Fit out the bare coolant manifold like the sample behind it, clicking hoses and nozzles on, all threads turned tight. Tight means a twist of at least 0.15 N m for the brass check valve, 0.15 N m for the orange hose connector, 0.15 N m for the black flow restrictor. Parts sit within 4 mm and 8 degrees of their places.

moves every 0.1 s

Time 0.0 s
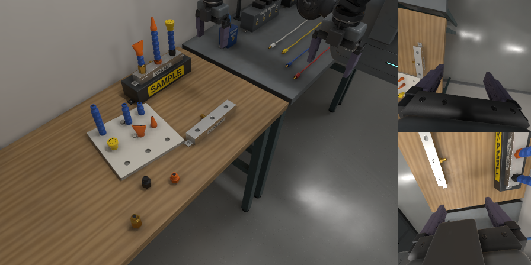C548 R511643483500600500426500567094e555559543 L588626419500600500574500433094e665540394

hold
R503500496 L502501496500497500500
R508500489 L504502489501491499500
R514500479 L508503479502484498500
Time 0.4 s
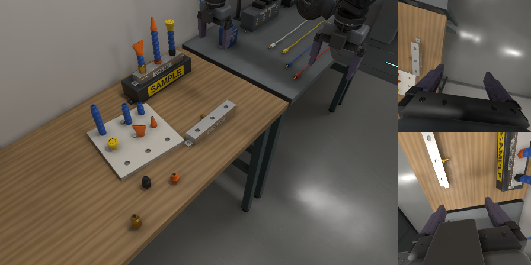C548 R513643480500600500426500567094e554558542 L589626417500600501578500437094e665541393

R520500469 L511504471503478498500
R527500462 L513504465504474498500
R530500458e486499478 L514505461504470498500
R530500457e483501475 L514506460504469499500
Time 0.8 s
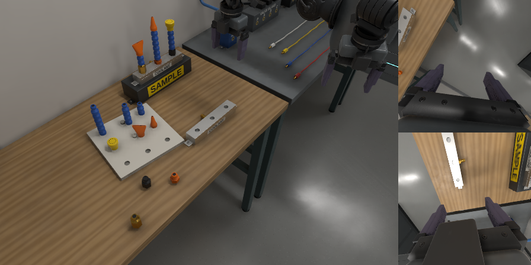C548 R526643462500600501426499567094e550557534 L595629400502600508598500479094e671544381

R529500457e484501472 L512506462504471500500
R526500462e485502473 L511504467504475500500
R522500470e487503476 L510504472503479500500
R516500478e491502482 L507503479502484500500
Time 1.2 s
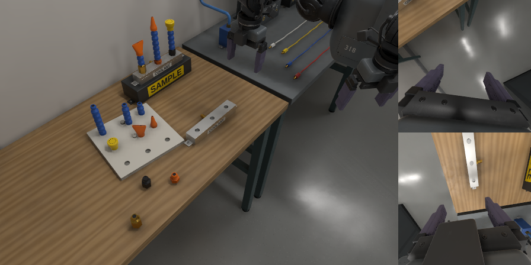C548 R535643448500600501426499567094e544557522 L599631387498599513599500512094e679549369

R510500485e494502488 L505502486502489500500
R505500492e496502494 L502501492501493500500
R502500497
L500500500
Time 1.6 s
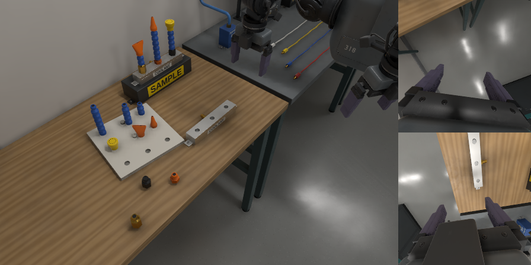C548 R538643443500600500426500567094e542557518 L601631383497599515597500524094e682551367

hold
hold
B501499497
B505495488
B510491476
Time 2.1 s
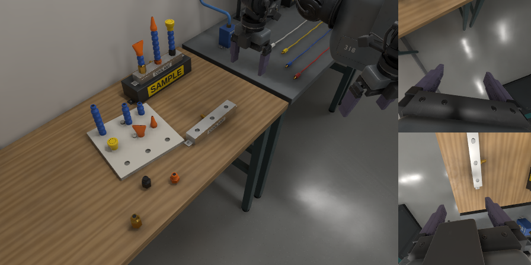C548 R537643445500600500427500569094e542557519 L599631383497599515597500522094e679551366

B514486464
B518482454
B521478445
B524475438
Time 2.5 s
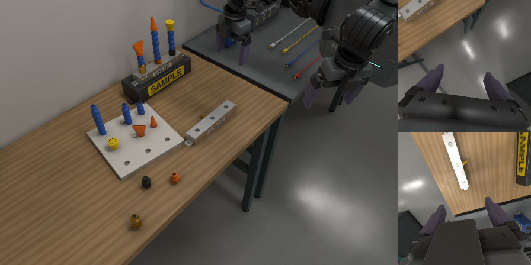C548 R524643461500600500437500578094e539558534 L577631391499599515600500509094e654551363

B526473432
B527471428
B528470426
B528470425
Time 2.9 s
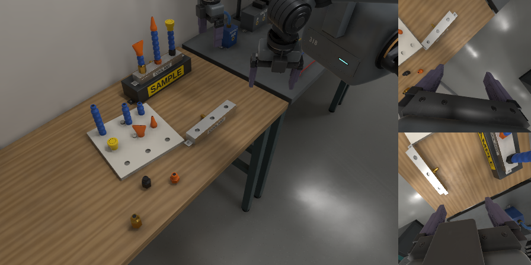C548 R508643490500600500456500590094e539558558 L544631410502599515599500486094e613551366

B527471427
B526472431
B524474436
B521478444
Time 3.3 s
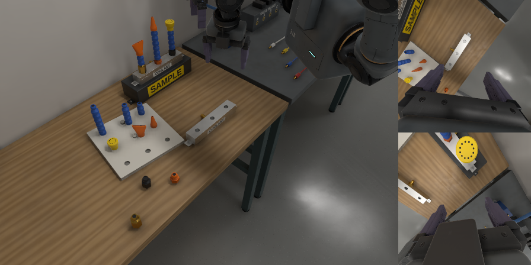C548 R499643521500600500476500597094e544558581 L517631436506599514594500465094e575551378

B518481452
B515485462
B511490473
B506495485
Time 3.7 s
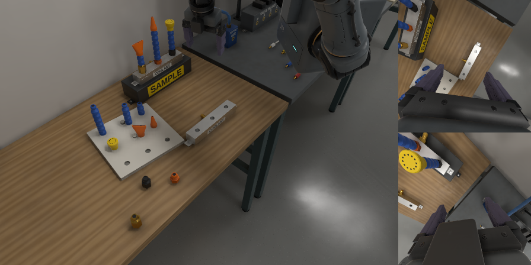C548 R497642539500600500488500599094e549558593 L505631452507599513589500455094e555551388

hold
hold
hold
hold
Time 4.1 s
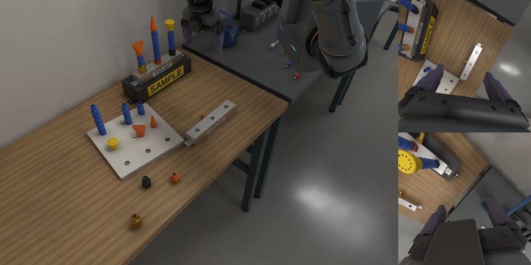C548 R497643540500600500489500599094e549558594 L504631454507599513588500453094e554551388

hold
hold
L497499493501494500460
L493500484502487499460
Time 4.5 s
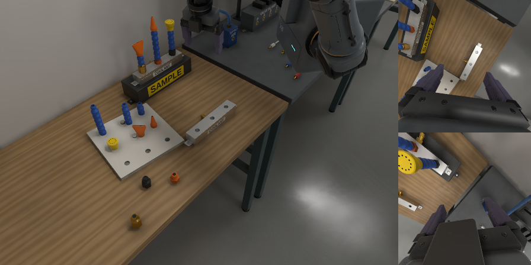C548 R497643541500600500489500599094e549557594 L503631453507599514590500457094e554551387

L487506472503478499460
L482512463504470499460
L479517456506465499467
L477520453506462500500e506534456
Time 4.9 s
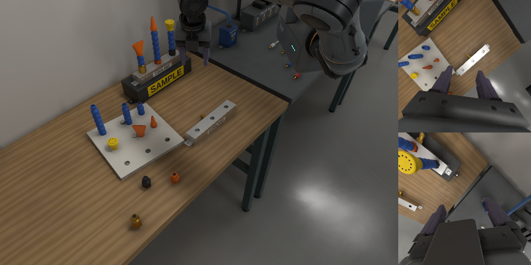C548 R497643541500600500489500599094e549558594 L495636437501597522600500499052e555560373

L476522451506461501500e508536459
L475522450505461502500
L475523450505462503500e513535467
L475523450505461504500e512537470
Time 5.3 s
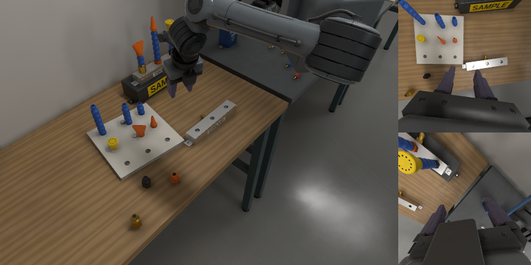C548 R497643540500600500489500599094e549558594 L486644418486595527587499549044e560576356

L475524449504461505500e513530477
L475524449503462506500e511528482
L476524448502462506500e507529485
L476524447501461506500
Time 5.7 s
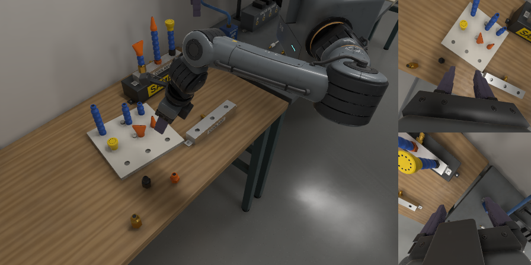C548 R497643540500600500489500599094e549558594 L473657392463592516537499593044e564589347

L476524447500461507500
L476525448500462507500e494517497
L477525447499462506500e488517500
L478525447498463506500e482510505
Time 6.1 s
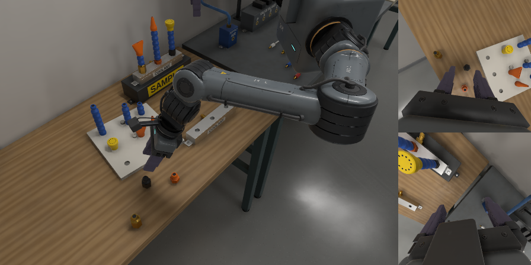C548 R497643540500600500489500599094e549557594 L463669368453588490479499598044e562597345

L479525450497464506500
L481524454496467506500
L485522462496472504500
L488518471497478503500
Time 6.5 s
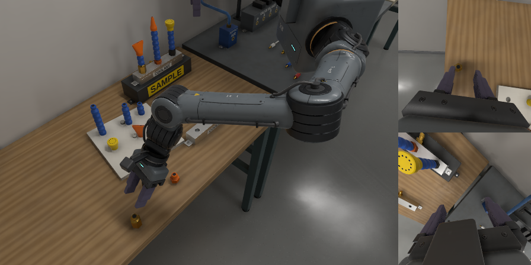C548 R497643540500600500489500599094e549557594 L456679349458584466438500578044e551601350

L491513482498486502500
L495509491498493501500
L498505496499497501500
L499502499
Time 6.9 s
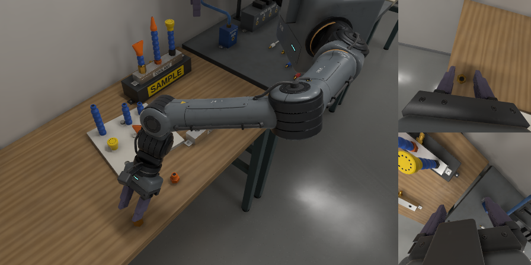C548 R497643540500600500489500599094e549557594 L453684342463582456424500565044e546603353

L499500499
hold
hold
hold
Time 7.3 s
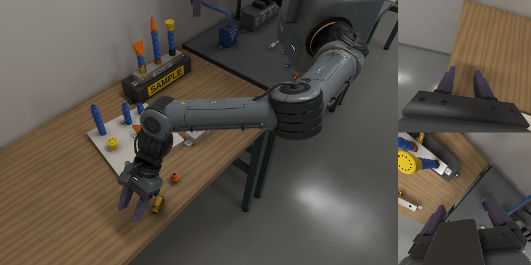C548 R497643540500600500489500599094e549557594 L453684341463582456424500565044e546603353

hold
hold
L504499505505497496503
L510498510511494491500
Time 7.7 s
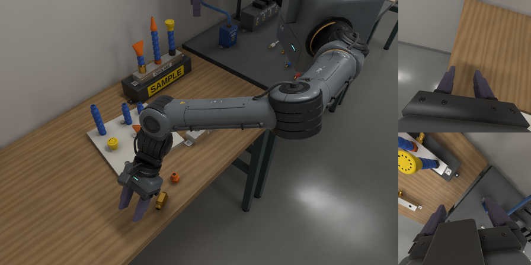C548 R497643540500600500489500599094e549557594 L454684342466584458422500563044e545603354

L516502516519490486500
L521507522527487482500
L524510527532486481500e478501518
L523510528533486482500e478501520
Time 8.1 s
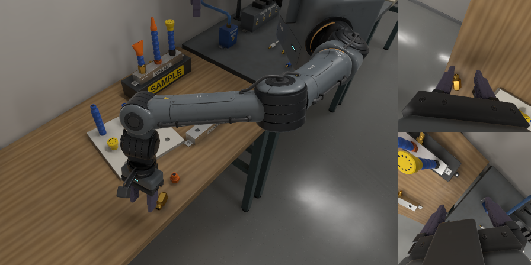C548 R497643540500600500489500599094e549557594 L463687351494599490412499548047e538603359

L520509526531487485500e480506518
L516509522527488489500e485510513
L511508514518492493500e490508509
L507506508510496496500e495504505
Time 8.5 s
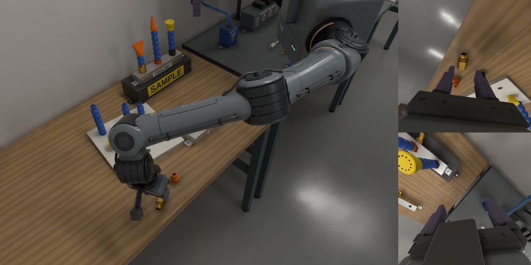C548 R497643540500600500489500599094e549557594 L469690360509596527405500533047e532606365

L503504504505498498500e498501502
L502502501503499499500
hold
L500501500
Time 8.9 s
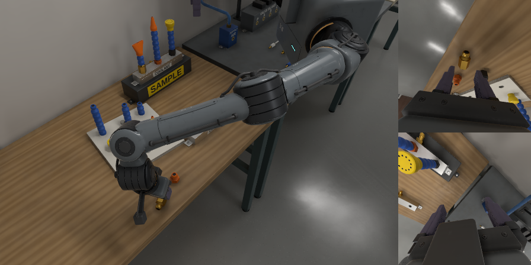C548 R497643540500600500489500599094e549558594 L471691362511593534405500530047e531606366

hold
hold
L501506499
L502513499
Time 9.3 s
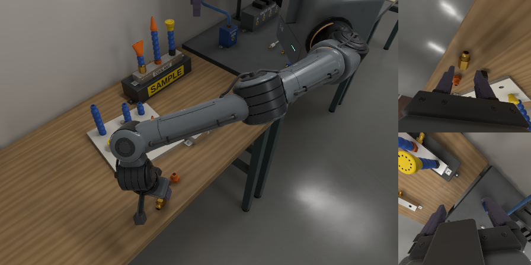C548 R497643540500600500489500599094e549558594 L471693361511593534405500530047e531607366

L502519499
L502520499
L501516500
L500512500
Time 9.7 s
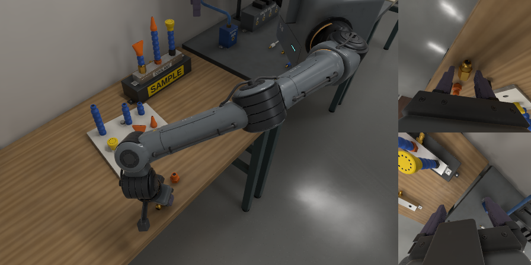C548 R497643541500600500489500599094e549558594 L472701361511593534405500530047e531611365

hold
hold
L499500499500500500467
hold
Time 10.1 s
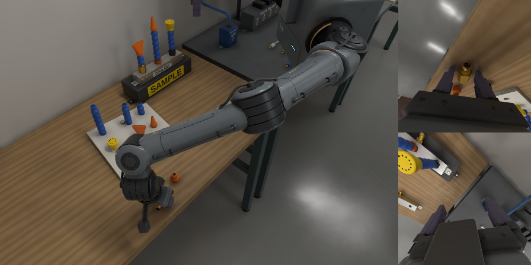C548 R497643540500600500489500599094e549558594 L471702361511593534405500530047e531612365

hold
hold
hold
hold
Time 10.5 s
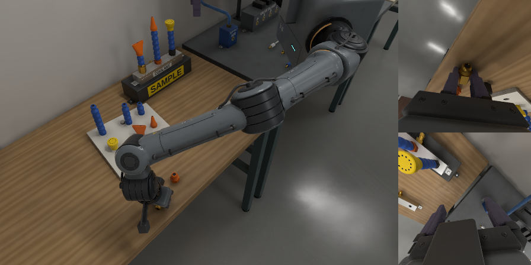C548 R497643540500600500489500599094e549558594 L471702361511593534405500530029e531612366

hold
hold
L500492500
L500485500498502501500
L499482496492510503500
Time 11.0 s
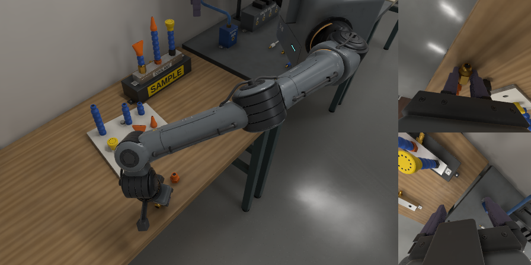C548 R497643541500600500489500599094e549558594 L471699361511594533405500531029e532610365

L498482493485520506500
L495486491480529511500
L492492490478535516500e524482481
L491497490479537520500e536497470
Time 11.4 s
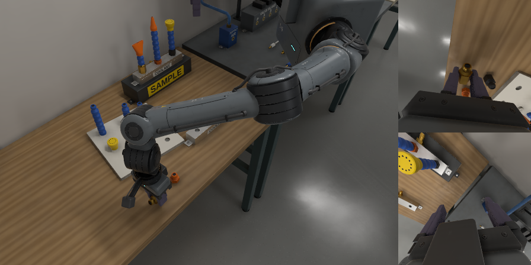C548 R497643541500600500489500599094e549557594 L469693357502600502426500568029e539600360

L489498492481537524500e543509465
L488498493485537526500e552518463
L487498495489537528500e559524465
L488500497494538530500e562527470
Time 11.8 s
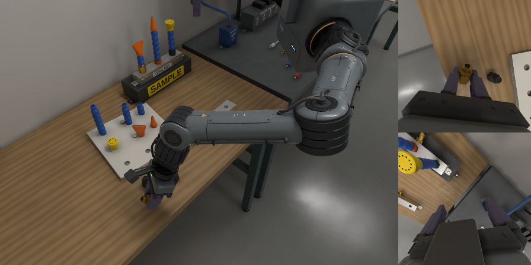C548 R497643541500600500489500599094e549558594 L464693354460591490476500597029e560607344

L489501500499538530500e558528478
Re500500500 L490501501503537530500e547528486
L491500501506537530500
L493499501510535528500
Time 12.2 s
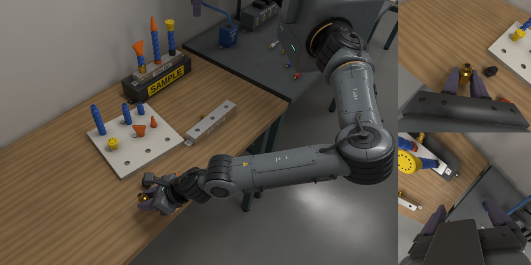C548 R497643541500600500489500599094e549558594 L459693356428564526533499594029e579618337

L496500501512532524500
L500501501509523517500
L502503501506515510500
L502503500504508505500
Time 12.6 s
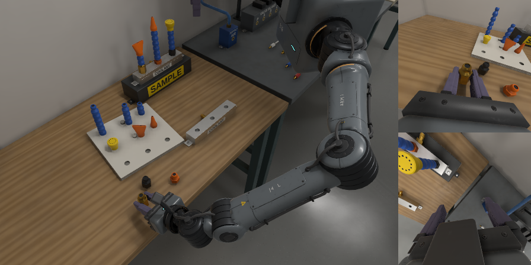C548 R497643540500600500489500599094e549558594 L458693356429539559565501576029e572625339

L500502500502504502500
L500501500
hold
hold
hold
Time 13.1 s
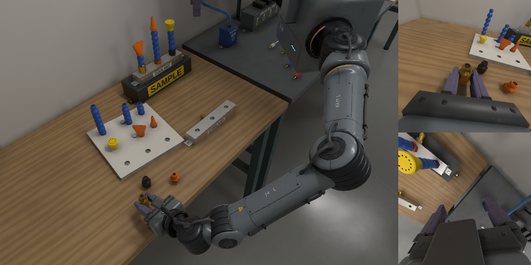C548 R497643540500600500489500599094e549558594 L458694356431536562567501574029e571626340

hold
hold
L500506500501500500500
L499513500
L499512500
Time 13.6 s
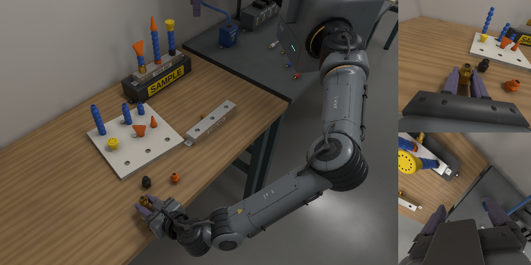C548 R497643540500600500489500599094e549558594 L458696356431536563567500574029e569628341

L500508500
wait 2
L500501500
hold
L500501500500500500519
hold
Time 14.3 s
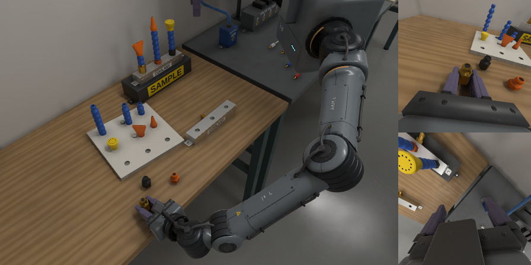C548 R497643540500600500489500599094e549558594 L458698356431536563567500574029e569630341

hold
hold
hold
hold
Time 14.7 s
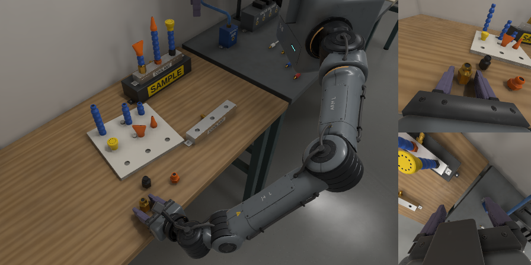C548 R497643541500600500489500599094e549558594 L458699356431536563567500574048e569630341

L500499500
L499495500498499499500
L499492499496497496500
L498492499492494489500
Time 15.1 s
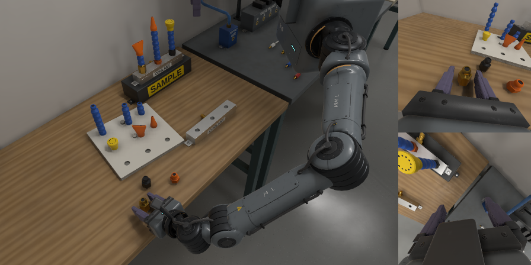C548 R497643541500600500489500599094e549558594 L458697356430539560566500576048e570627340

L498493499487491483500
L498493499484488477500
L500492499482486471500
L501490498481485467500e467471512
